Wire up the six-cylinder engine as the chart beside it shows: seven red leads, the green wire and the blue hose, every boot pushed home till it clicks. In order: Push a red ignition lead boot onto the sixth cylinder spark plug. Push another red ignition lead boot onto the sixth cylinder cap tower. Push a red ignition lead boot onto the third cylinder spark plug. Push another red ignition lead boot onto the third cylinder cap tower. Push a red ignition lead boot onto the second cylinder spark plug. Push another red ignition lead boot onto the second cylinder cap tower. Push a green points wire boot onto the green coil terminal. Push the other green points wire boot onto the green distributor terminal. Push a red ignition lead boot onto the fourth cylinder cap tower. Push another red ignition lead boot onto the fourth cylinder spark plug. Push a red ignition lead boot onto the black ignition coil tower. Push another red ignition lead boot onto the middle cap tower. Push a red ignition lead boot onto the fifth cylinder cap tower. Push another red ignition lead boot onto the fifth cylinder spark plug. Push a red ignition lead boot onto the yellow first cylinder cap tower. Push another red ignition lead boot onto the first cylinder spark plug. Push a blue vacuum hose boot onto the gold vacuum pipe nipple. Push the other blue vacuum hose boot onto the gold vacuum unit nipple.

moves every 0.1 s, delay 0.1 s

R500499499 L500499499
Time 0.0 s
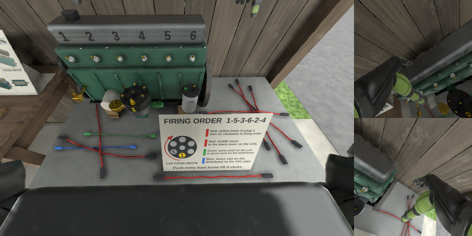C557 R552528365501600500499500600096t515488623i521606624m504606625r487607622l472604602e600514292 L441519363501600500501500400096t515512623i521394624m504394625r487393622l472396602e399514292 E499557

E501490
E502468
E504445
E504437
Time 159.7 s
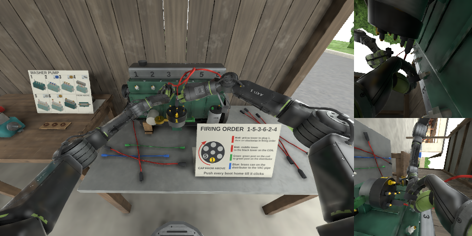C541 R509581378456561566413487453013t514531624i523558625m505559625r490543556l478542551e595557302 L488576404535451580406481529013t508467623i522441624m504438625r490457556l478458551e419585304 E500541

L499497499
L499496497
hold
L499496498
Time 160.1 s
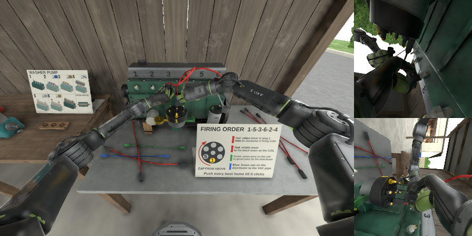C541 R509581377456561565413487453013t514531624i523558625m505559625r490543556l478542551e595557300 L487575402534453581406481528013t510467624i523440624m505438625r490457556l478458551e416585301 E500541

hold
hold
Lt507465483i498517493
Lt504474490i499512496m500512495
Lt501492498i499504499m500504499
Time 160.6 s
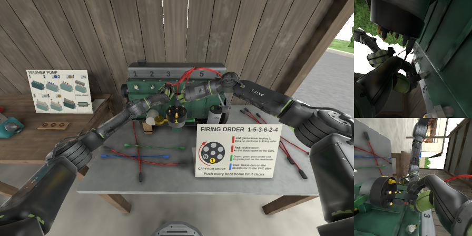C541 R509581377456561565413487453013t514531624i523558625m505559625r490543556l478542551e596556299 L487575401534453581406480528013t511467624i524440625m505438625r490457556l478458551e415585300 E500541

Rt502529488m500487493 L499498498t500501500i499499500m500499500
L499498497t500503500i499497500m500497500
L498499495t500506500i500495500m500495500r500500501
L495505486t502519500i500481500m500482500r500501502l500500503
L491513477t503525500i500472500m501475500r500502506l500501503
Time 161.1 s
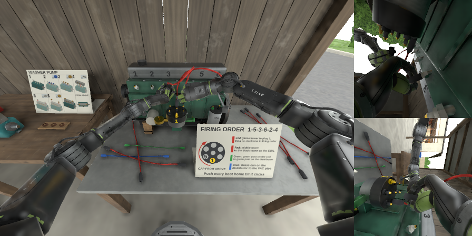C541 R509581377456561566413487453013t514531624i523558625m506559625r490543556l478542551e596556299 L487575400534452581406481528024t511472624i523435625m505433626r490457556l478458551e414585300 E500541

L487518468i500480500m501482499r500501504l501502506
L484521461t502510500i501492500r500503504l500501503
R499499499499500501500 L483521460501499500500r500502503l500500503
R495502500498501502500 L485517462502498500500r500501503l500500502
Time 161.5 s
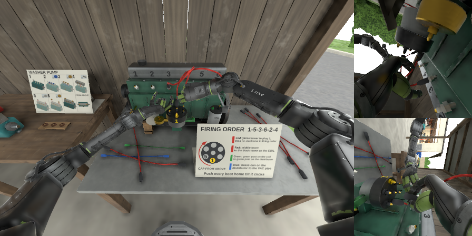C541 R509581377456561565413487453013t514531624i523558625m506559625r490543556l478542551e596556300 L481584386534453581406480528069t514495624i523411626m506411625r490460562l478460557e404592290 E500541

R483508502495504506500 L487508466502496500500
R471512506494505508500 L487498470501496500500r500500502
R466507511500504503500 L484495472500500500500r500499502l501500501
R468501513507503497500 L482496474500503500500e478490482
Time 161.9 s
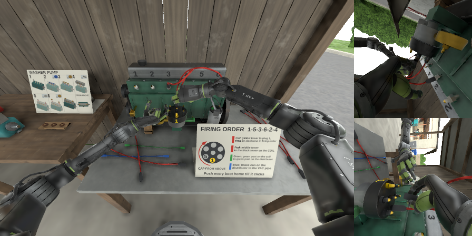C541 R500585379454562564412477458013t514531624i523558625m506559625r490543556l478542551e591560302 L474586372530452582405480523069t515495624i524412626m506411625r490461565l478460558e395599277 E500541

R478500511509501495500 L486498481500504500500l500501501
R489504508509500494500 L493499489500503499500
R496506506507499495500 L498499495
R499507503505499497500 L501499498500501500500
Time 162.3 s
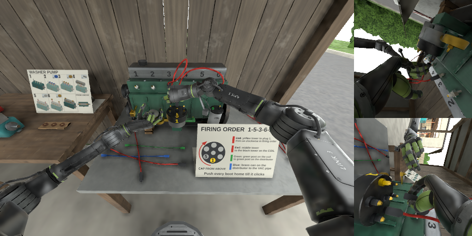C541 R492586385459557571410489457013t514531624i523558625m506559625r490543556l478542551e583559306 L470586366534452581406481528069t515495624i524412626m506411625r490460566l478461560e388596271 E500541

L501499499l501500500
hold
hold
hold
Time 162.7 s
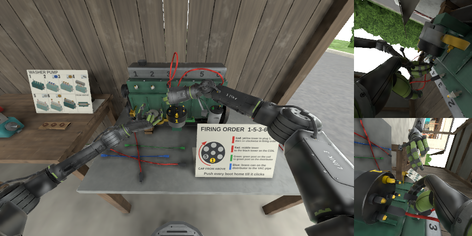C541 R492588385460556573410492457013t514531624i523558625m506559625r490543556l478542551e581559307 L469586365534452581406481528069t515495624i524412626m506411625r490460566l479461560e387595271 E500541

R501499499
hold
hold
L502499499
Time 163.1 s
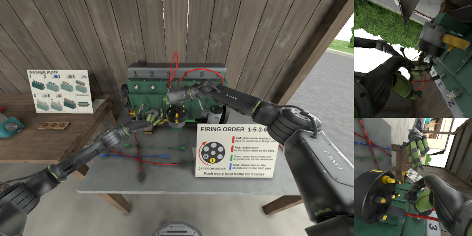C541 R492588385460556573410492457013t514531624i523558625m506559625r490543556l478542551e581559307 L469586365534452581406481528069t515495624i524412626m506411625r490460566l479461560e387595271 E500541

hold
L501499499
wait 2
R501500499
R501502499t504530488i497485494m499487494
R501504499501501500500
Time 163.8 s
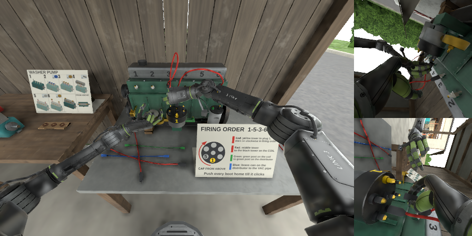C541 R492588385460556573410492457013t514531624i523558625m506559625r490543556l478542551e581560307 L470586365534452581406481528069t515495624i524412626m506411625r490460566l479461560e388595271 E500541

R502504499
R502504499501500499500
R501504499
R500504498
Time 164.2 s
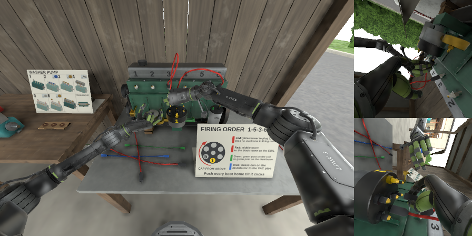C541 R492590386461555574410493457013t514531624i522558625m506559625r490543556l478542551e582561307 L470586365534452581406481528069t515495624i524412626m506411625r490460566l479461560e388595271 E500541

R501503498
R501502499
R501503499
R500503499
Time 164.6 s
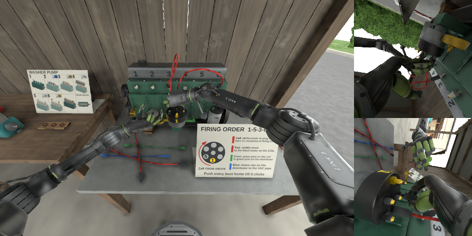C541 R492592386461555574410494457013t514531624i522558625m506559625r490543556l478542551e581562307 L470586365534452581406481528069t515495624i524412626m506411625r490460566l479461560e388595271 E500541

R501503499
R501503499
R501504499
R501499499
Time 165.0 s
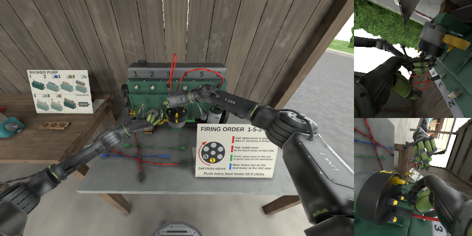C541 R492593386461555574410494457013t514531624i522558625m506559625r490543556l478542551e581563307 L470586366534452581406481528069t515495624i524412626m506411625r490460566l479461560e388595271 E500541

hold
R500498499
hold
hold
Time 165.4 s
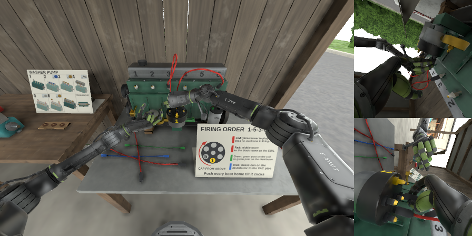C541 R492593386461555574410494457013t514531624i522558625m506559625r490543556l478542551e581562306 L470586366534452581406481528069t515495624i524412626m506411625r490460566l479461560e388595271 E500541

hold
R501500498501502505500t504533485i498483492m499485492
R501501498502503508500t505536484i498482492m499483492
R501504497501502506500t505536483i498481492m500483491
R500506498
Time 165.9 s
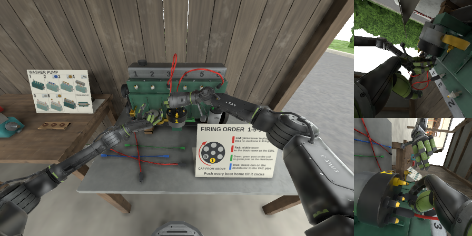C541 R492594386460552575409489459013t513531624i522558625m504559625r490543556l478542551e583565306 L470586366534452581406481528069t515495624i524412626m506411625r490460566l479461560e388595271 E500541

R500508499
R500510499t507536483i498482492
R501511499
R501512500
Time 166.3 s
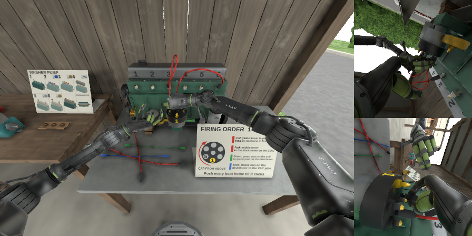C541 R492595386459550576409487460012t511531624i522557625m509560625r490543556l478542551e583568305 L470586366534452581406481528069t515495624i524412626m506411625r490460566l479461560e388595271 E500541

R501514500
R502515500t512536483m496481490
R502514500499500499500
hold
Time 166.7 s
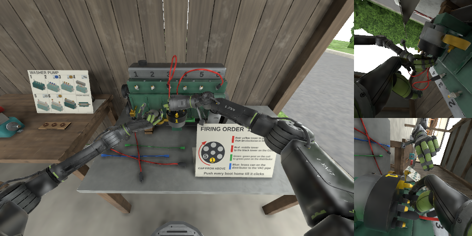C541 R492597386458550576410486460012t509532623i521557625m509560625r490543556l478542551e583570306 L470586366534452581406480528069t515495624i524412626m506411625r490460566l479461560e388595272 E500541

R501506500t514536483i499484493
R501501500
R501498500t514537483m495480489
R502497500
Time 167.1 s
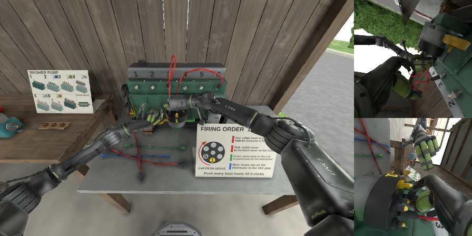C541 R492596386459550576410487460012t511531624i523556625m510560625r490543556l478542551e583569306 L470586366534452581406481528069t515495624i524412626m506411625r490460566l479461560e388595272 E500541

R501497499
R501497499
hold
hold
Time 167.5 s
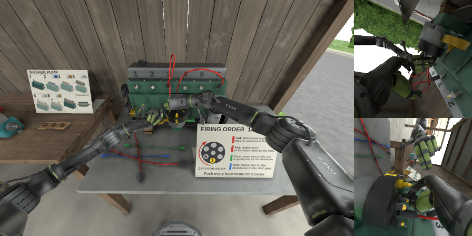C541 R492596385459551576409487460013t513531624i523557625m510560625r490543556l478542551e583568305 L470586366534452581406481528069t515495624i524412626m506411625r490460566l479461560e388595271 E500541

Rt511537482
hold
Rt509531488i498487495m496482491
R501498498t504512497i499495498m498493497
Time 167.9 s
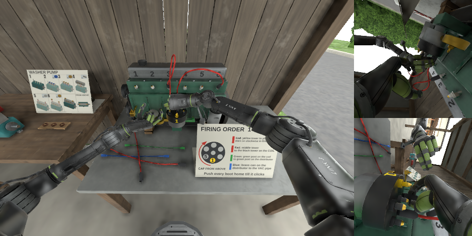C541 R492596385459551576409487459013t514531624i524557625m510560625r490543556l478542551e583568305 L470586365534452581406481528069t515495624i524412626m506411625r490460566l479461560e388595271 E500541

Rt499499500i500501500m499501500
R502498497t499497500i499503500m499503500
R503497496t500496500i500505500m500505500
R507492488t501487499i500516500m500515499r500500503l500500502
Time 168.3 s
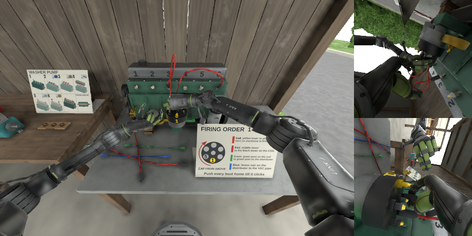C541 R492595385459551576409487460018t513528624i524560625m510562626r490543556l478542551e584568305 L470586365534452581406481528069t515495624i524412626m506411625r490460566l479461560e388595271 E500541

R512486479t501477499i500526500m499525499r500498506l501498505
R518478469t501481500i500524500m498522500r500496505l501496505
R522474462m497512500r500498505l501498504
R521475461500498500500i500505500r500501503l500500503 L499499495497501501500
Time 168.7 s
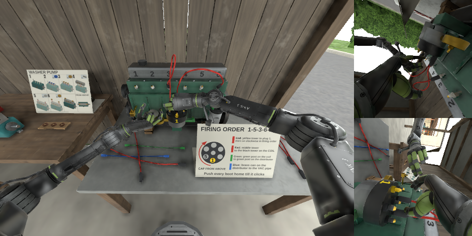C541 R498588375459550576409487460065t515507624i524586625m508587625r490540561l479539556e593562301 L470586365534452581406481528069t515495624i524412626m506411625r490460566l479461560e388595271 E500541

R519479464499496500500r500501503l500500503 L496501491494503502500
R519483468499493501500r500500502 L491499486490505503500
R519487472500491501500 L487495483486507504500
R522488473500490501500r500499501 L484490482483507505500
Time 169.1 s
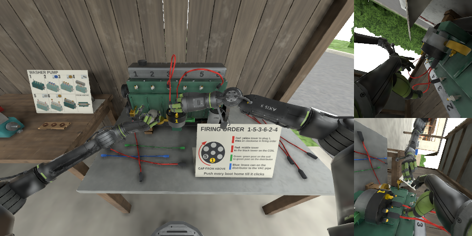C541 R506580360453550573413486454069t515505624i524589625m507588625r490541565l478539559e606556293 L467586361540463584408481536069t515495624i524412626m506411625r490460566l479461560e383590269 E500541

R525487474500490501500 L484485482483507506500
R528486474500491501500 L485481481484508506500
R530485473501492500500 L485478480484508506500
R532483472502493499500 L486476477483507506500
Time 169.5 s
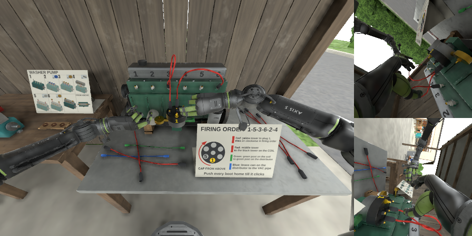C541 R516574349444550566419486443069t515505624i524589625m507588625r490540566l478539559e615559283 L460581354552488585415484550069t515495624i524412626m506411625r490460566l479461560e373571265 E500541

R533482471502493499500 L487474475483506506500
R534482470502494499500 L488472471483506506500
R535482469502495498500 L490471469483506507500
R536480468503496497500 L491470465483505508500
